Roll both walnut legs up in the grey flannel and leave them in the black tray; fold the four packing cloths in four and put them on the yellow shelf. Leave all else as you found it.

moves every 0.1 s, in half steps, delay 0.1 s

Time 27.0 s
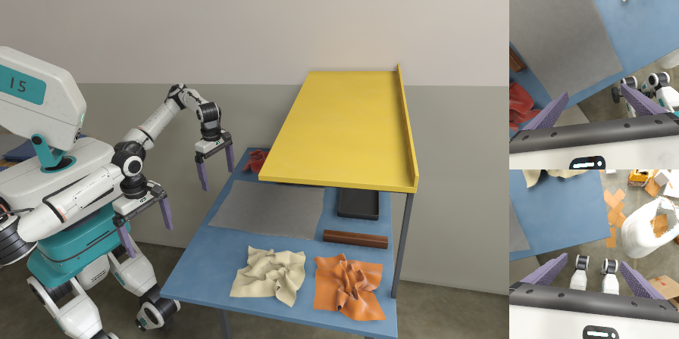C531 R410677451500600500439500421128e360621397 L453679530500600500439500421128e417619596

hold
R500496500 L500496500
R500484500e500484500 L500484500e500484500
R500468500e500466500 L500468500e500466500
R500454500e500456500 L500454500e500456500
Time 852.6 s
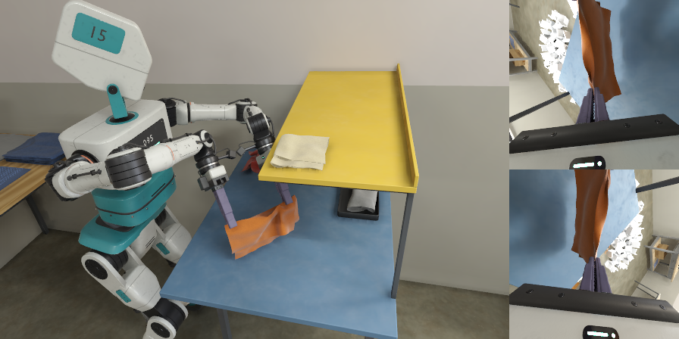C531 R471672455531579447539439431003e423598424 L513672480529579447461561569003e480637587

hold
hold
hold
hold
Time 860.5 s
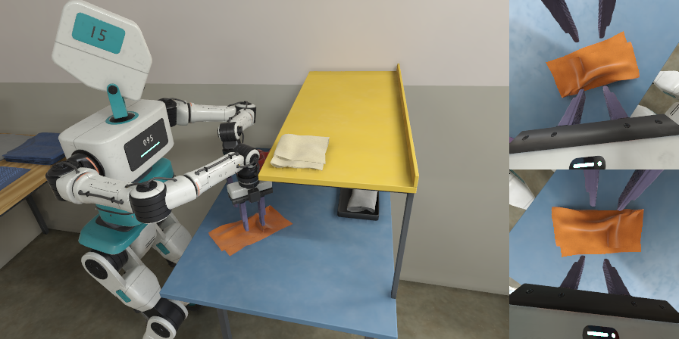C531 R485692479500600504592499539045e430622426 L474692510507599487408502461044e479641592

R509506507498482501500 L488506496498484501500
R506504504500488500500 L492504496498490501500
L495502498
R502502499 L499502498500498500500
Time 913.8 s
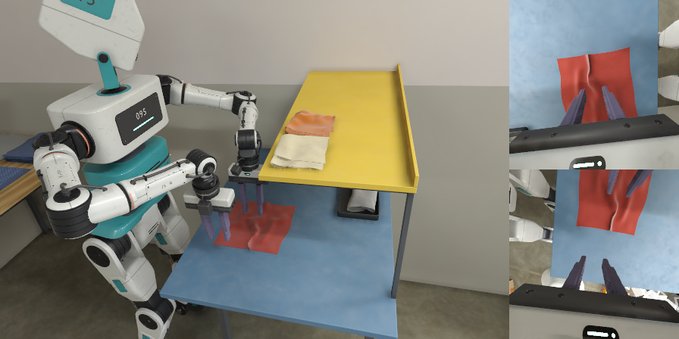C531 R461676451503599512596501474040e401605395 L483691494499600493404501527040e480624574

R529528541 L510496558
R526524538e538506531 L510498552
R522522533498500501500 L510500547
R521520531 L510500545
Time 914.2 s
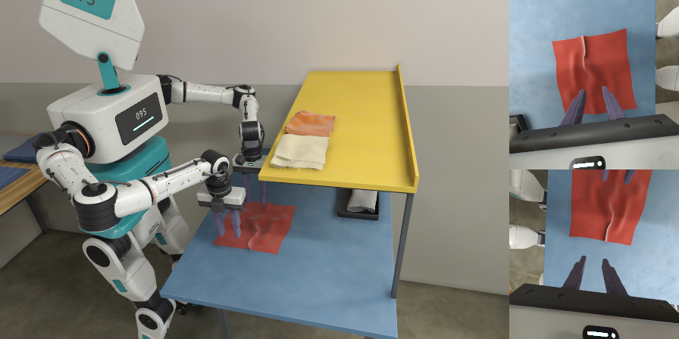C531 R468683461502599510596500474040e411607402 L486689508498600493404500527040e479622587

R519520531 L510502545
R519520531497500499500 L509502544
R521520529 L509502544
R521518529 L510504541
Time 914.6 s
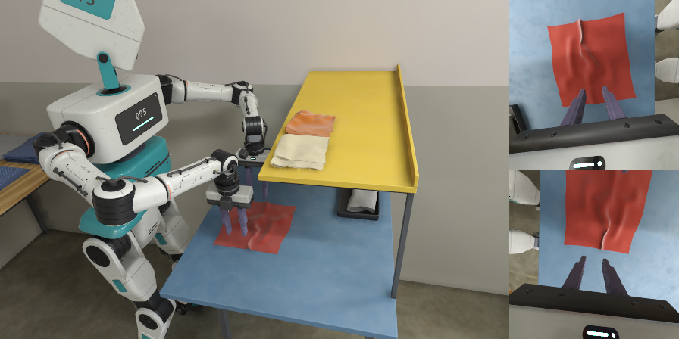C531 R472687468502600508596500474040e417609408 L488690518498600493404500527040e477621596

R517514526498500501500 L509506537
R512512523 L507504532
R510510518 L506504523
R506506511 L505504515
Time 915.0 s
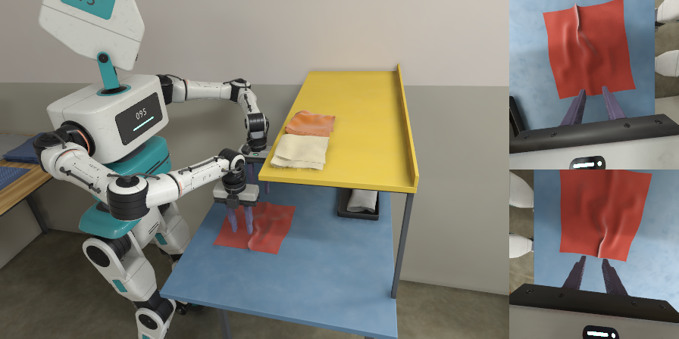C531 R476691473501600507597501474040e422611415 L490691526498600493404500527040e474621603

R504502505 L503502508
hold
hold
hold
R503508501499500498497 L502508499500500500504
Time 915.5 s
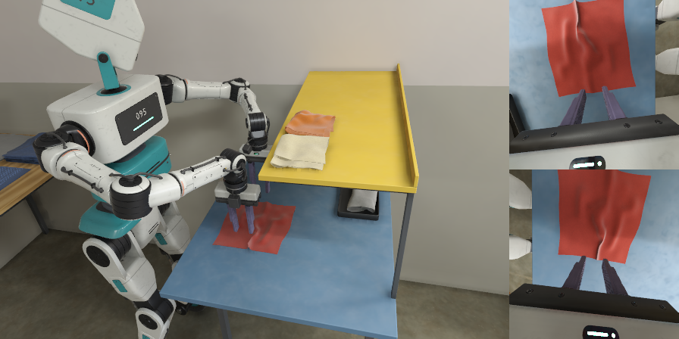C531 R476691474502600507596500474040e423612416 L490691527498600493404500527040e474621605

R505516502 L503516501500498500500
R508524504 L505524502
R510528503 L507528502500498500500
R508530504498498501500 L507530502
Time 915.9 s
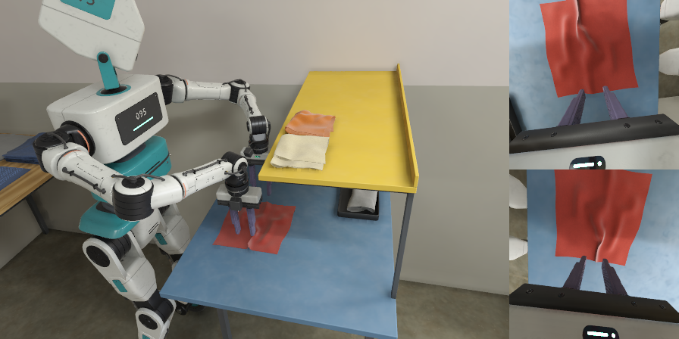C531 R478695475502600507596500474037e424614417 L491695528498600493403500526044e473622605

R507528502 L505528502500498500500
R503526503e502504506 L503526501
R502524499 L500524500499498498500
R502522499 L500522500
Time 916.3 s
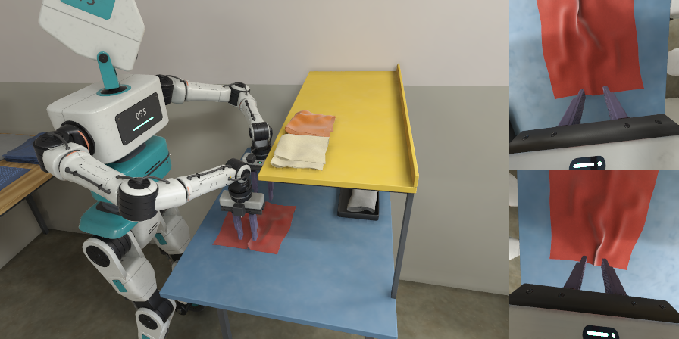C531 R479701475502600506597500475037e425616420 L492701528498600493403500525044e473624604

R500522500 L500522500
R500516500 L500518500
R500514500 L500514500
R501510502 L500508500
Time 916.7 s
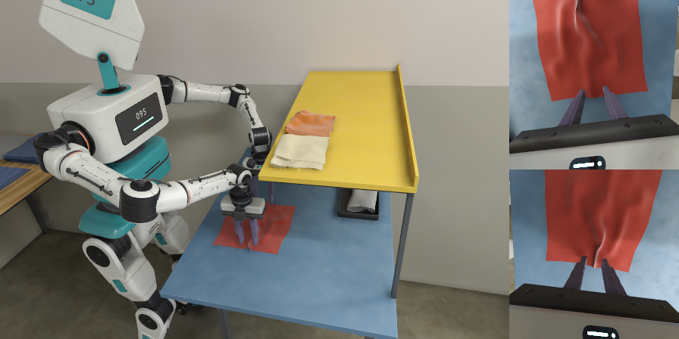C531 R479705475502600506597500475037e425618420 L492705528498600493403500524044e472626604

R501506502 L500506500
hold
hold
hold
R499504498 L500504500
